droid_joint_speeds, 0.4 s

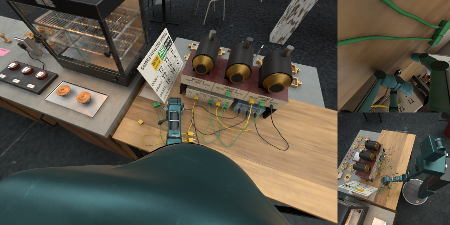R joints -17 17 77 0 -98 0, 533 142 -1, 56 18 -81, 77 25 59, 75, tips 0 29 107, 47 27 152, -47 27 153. Torso joints 785. Base. Head 19 60. Camera 93 22 803, 47 16 -87, 33 -94 0

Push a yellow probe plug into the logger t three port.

[-0.02, -0.08, 0.11, -0.01, -0.03, -0.08, 0.49, 0.000, 0.000, 0.000, 0.000, 0.000, 0.000, 0.000, 0.000, 0.000, 0.000, 0.000, 0.000, 0.000, 0.00, 0.00]
